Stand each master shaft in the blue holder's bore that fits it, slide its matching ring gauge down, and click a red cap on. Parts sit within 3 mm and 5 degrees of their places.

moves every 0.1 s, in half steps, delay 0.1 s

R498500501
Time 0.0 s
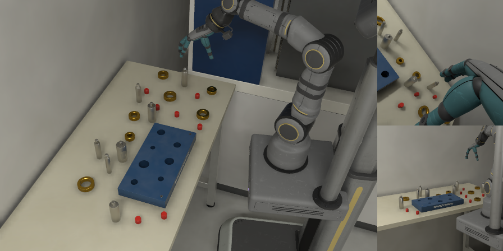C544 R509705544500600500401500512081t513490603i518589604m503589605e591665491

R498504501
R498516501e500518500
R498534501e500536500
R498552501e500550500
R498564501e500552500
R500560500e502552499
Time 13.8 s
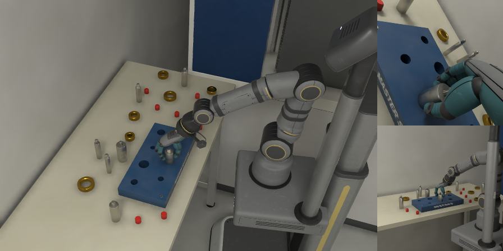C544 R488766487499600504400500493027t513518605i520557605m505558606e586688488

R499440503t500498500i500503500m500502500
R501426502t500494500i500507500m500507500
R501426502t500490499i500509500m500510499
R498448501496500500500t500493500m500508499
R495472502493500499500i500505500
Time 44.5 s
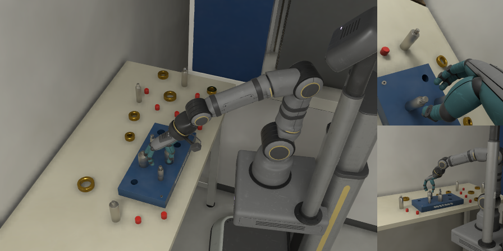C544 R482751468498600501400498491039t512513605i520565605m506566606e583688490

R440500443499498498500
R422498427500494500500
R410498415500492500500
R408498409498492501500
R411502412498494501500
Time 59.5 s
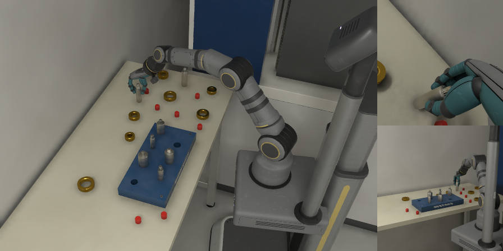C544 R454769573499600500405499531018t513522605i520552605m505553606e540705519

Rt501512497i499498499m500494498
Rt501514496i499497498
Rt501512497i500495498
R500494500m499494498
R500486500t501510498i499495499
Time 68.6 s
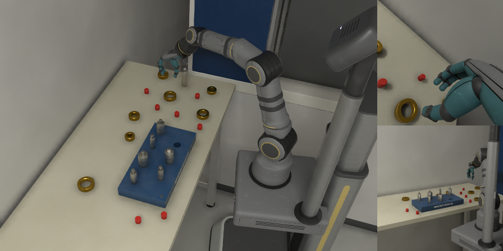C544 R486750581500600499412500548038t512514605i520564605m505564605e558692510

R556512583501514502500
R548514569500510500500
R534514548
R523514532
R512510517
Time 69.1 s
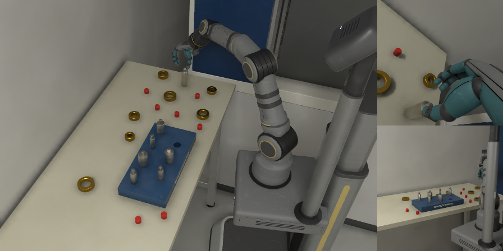C544 R498753598500600499417500556038t512514605i520564605m505564605e556695517

hold
hold
hold
R499500498500502500500
hold
R500508500
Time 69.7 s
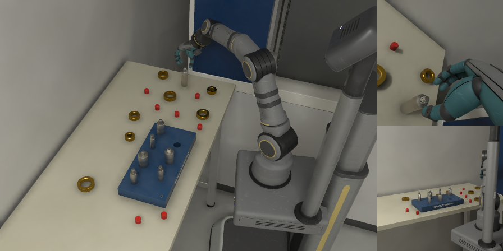C544 R499754600500600500417500556038t512514605i520564605m505564605e556696518

R498524501
R498544501
R497562499
R499566498
R499558498
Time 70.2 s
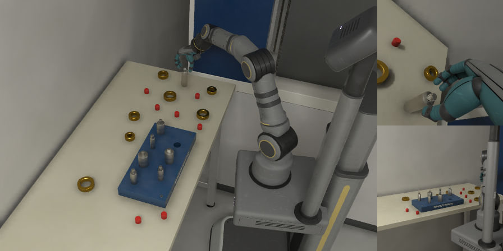C544 R499760600500600499418500557038t512514605i520564605m505564605e555696519

R499540498
R500522500502500499500
hold
hold
hold
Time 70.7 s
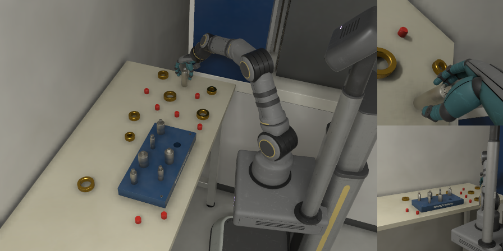C544 R499769600500600500418500557038t512514605i520564605m505564605e555697521

Rt500504500i500497500m500497500
Rt500507500i500495500m500495500
Ri500495500m500495500
Rt500506500i500495500m500495500
Rt500505500i500495500m500495500
Rt500505500i500495500m500495500
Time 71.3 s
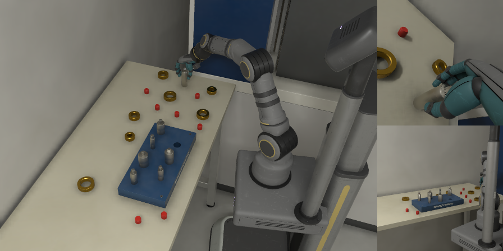C544 R499769600500600500418500557026t513521605i520559605m505559605e555697521

Rt500500499i500494500m500495500
Ri499494500m500499500
Rt500503499i499499499m500498499
Rt501511498i499498499m500496498
Rt502518496i499496498m500494497
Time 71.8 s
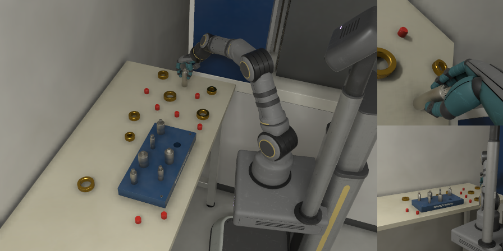C544 R499769600500600500418500557021t512521604i520553606m505555606e555697521

Rt501515497m500494498
Ri499494498
Rt501513496m500493497
R498498501
R498490501t501514496
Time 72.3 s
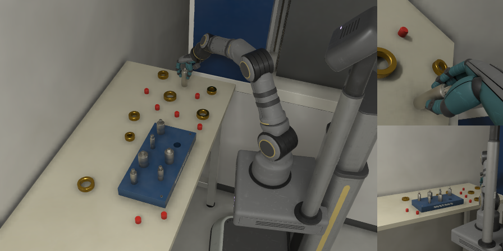C544 R499769600500600500418500557018t513524605i520554605m505555605e555697521

R498480496i499493498
R498470481t501515495m499492497
R497466458500498500500t501517495i499492498m499491497
R495464424500490500500
R493466394500482500500
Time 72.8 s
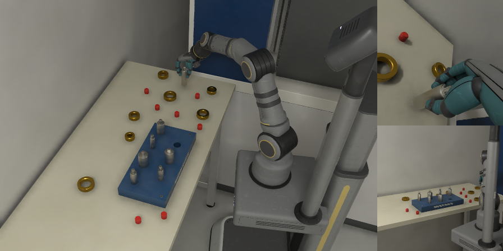C544 R499765597500600500417500556018t513524604i520554605m505555605e556696518

R494470376500476500500
R493476370500474500500
R492480366498472501500
R491482364497472499500
R491484364497472499500
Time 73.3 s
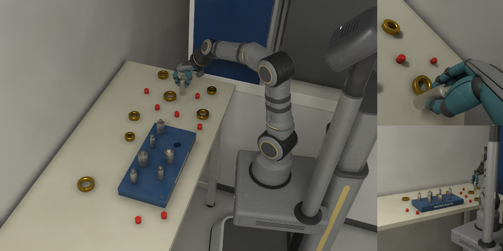C544 R498759572499600501409499542017t513525605i520554605m505555606e567689503

R492486366499472498500
R491488364499472498500
R489488365499470498500
R489490365498470501500
R490490367498472501500
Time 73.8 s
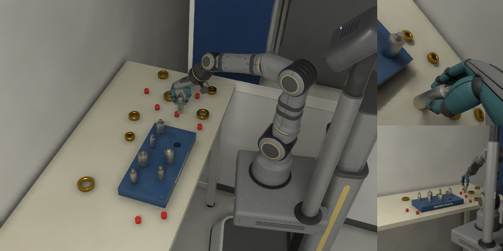C544 R496757542500600501403500522017t513525605i520554605m504555606e580688492

R492492372498474501500
R494494381499476498500
R494498396499478498500
R494502415499482498500
R495506439498488501500
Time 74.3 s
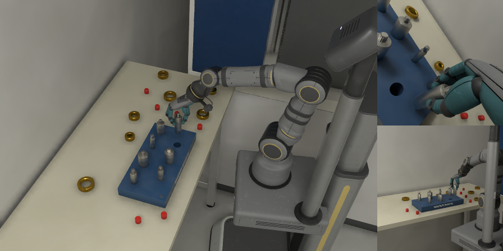C544 R495755515500600501400500503017t513525605i521554605m504555606e590689486

R496508460
R497506479
hold
R497498499500498500500
R498498501
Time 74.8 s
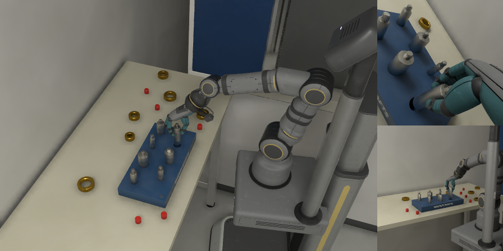C544 R494757506500600500400500498017t513525605i521554605m504555606e592690485

hold
Rt500516495i498492497
R501502502
R501506502
R501510502
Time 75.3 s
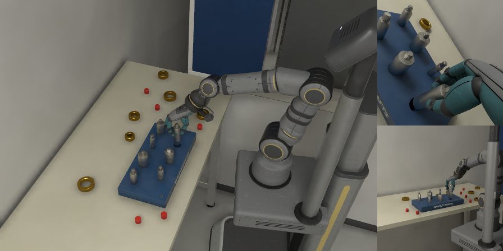C544 R494757506500600500400500497017t512525604i520554605m504555606e592690485

R499512503
R499512503
R498512501
R500510500
R500510500
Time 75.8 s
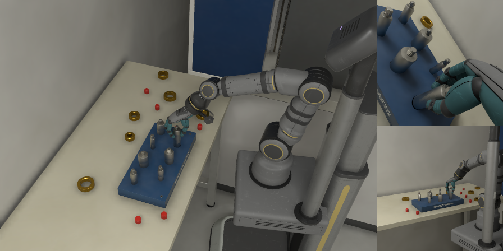C544 R494760506500600500400500497017t512525604i520554605m504555606e591689486

R500510500
R498512501
R498512501
R501512502
R500512500
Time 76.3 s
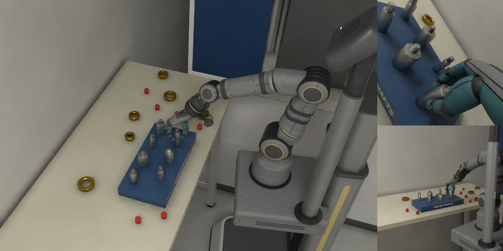C544 R494763506500600500400500497017t512525604i520554605m504555606e590689487

R500512500
R498510501
R500510500
R500512500
R500512500
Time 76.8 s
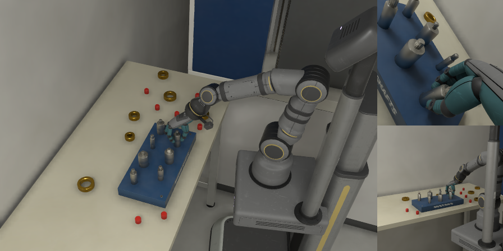C544 R494766506500600500400500497017t512525604i520554605m504555606e589689487

hold
R498498501
hold
hold
hold
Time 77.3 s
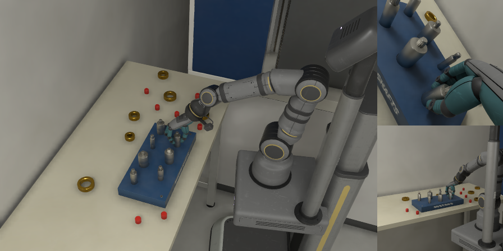C544 R494767506499600500400499497017t512525604i520553605m504555605e589689488

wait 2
R499498503t500514496i499493499
Rt500506499i500497500m500496499
R499492503t500499500i500501500m500501500
R500482500t500499500
R498462501t500499500i500502500m500502500
R496442502t500499500i500502500m500502500
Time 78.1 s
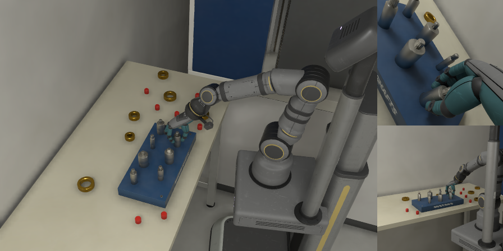C544 R494765506499600500400499497021t512522605i520555605m504557606e589689487

R487416506t500496500i500505500m500504500
R474396511t501489499i500510499m500509499
R446406521499500498500t501487499i500513500m501511499
R418434532
R397484539t500495500m501505500
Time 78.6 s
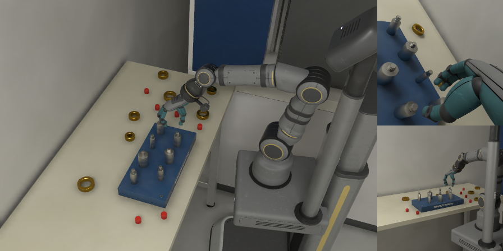C544 R488746508500600500400500497042t512512604i520566605m505567605e589689486

R391528541
R393562540
R395578539501498502500
R403582538
R412580534
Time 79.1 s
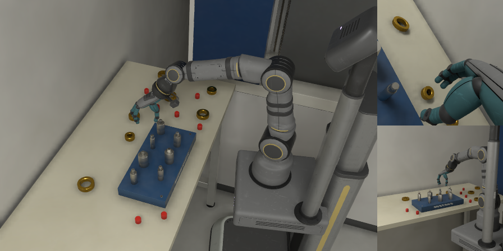C544 R465754516501600500400501496048t512509604i520570605m505570605e566688497

R427572528
R441564524
R459550516
R474538511
hold
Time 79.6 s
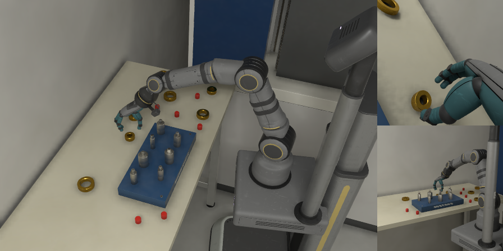C544 R451768521501600500400501496048t512509604i520570605m505570605e549694504

R496510502
hold
hold
hold
R499516503
R499532503
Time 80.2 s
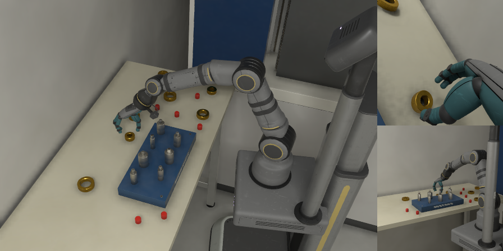C544 R451770522500600500400500496048t512509604i520570605m505570605e547695505

R501544502
R500542500
R500530500
hold
hold
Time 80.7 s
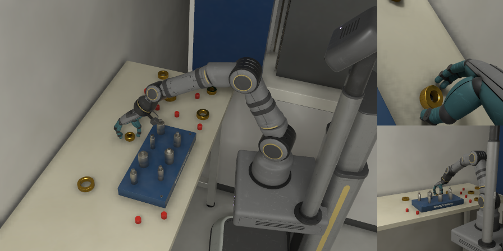C544 R451778522500600500400500496048t512509604i520570605m505570605e544697507

hold
Rt500504500i500497500m500497500
Rt500507500i500495500m500495500
hold
Rt500505500i500495500m500495500
Rt500504500i500495500m500495500
